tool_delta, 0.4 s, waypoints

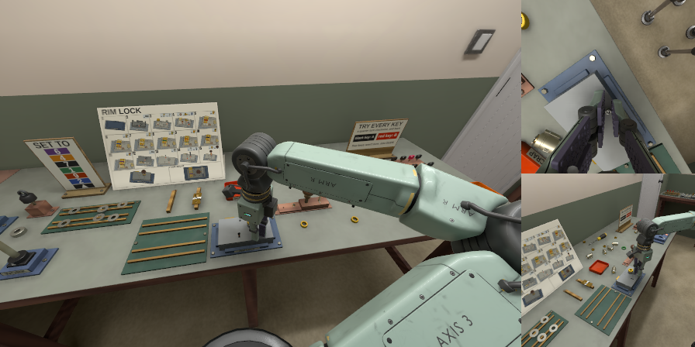R -11 436 300, 0 100 0, -41 0 -91, 8. Base. Camera 490, 0 61 79, 100 0 0

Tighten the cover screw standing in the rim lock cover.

R497505500500500613497 B500500500
